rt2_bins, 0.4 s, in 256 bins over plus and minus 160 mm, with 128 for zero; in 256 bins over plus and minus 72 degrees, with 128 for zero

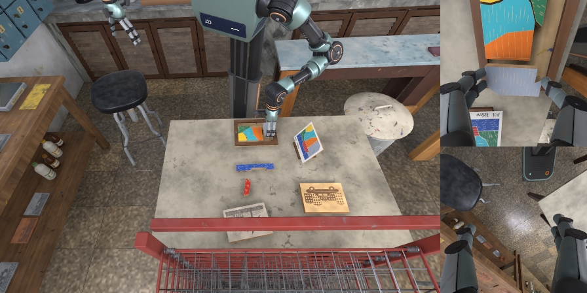R 365 -367 425, 0 1 -100, 0 100 1, 126, tips 0 -75 146, 12 74 147, -12 74 147. L 227 319 62, 0 0 -100, -85 -53 0, 91, tips 0 55 145, 12 -53 146, -12 -53 147. Base. Camera 945 533 968, -45 -33 -83, -53 84 -5

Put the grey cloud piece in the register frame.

0 129 129 128 128 128 128 0 128 128 128 128 128 128 128 128 128 130 129 125 128 128 128 101 128 128 128 128 128 128 128 128 128 128 128 128
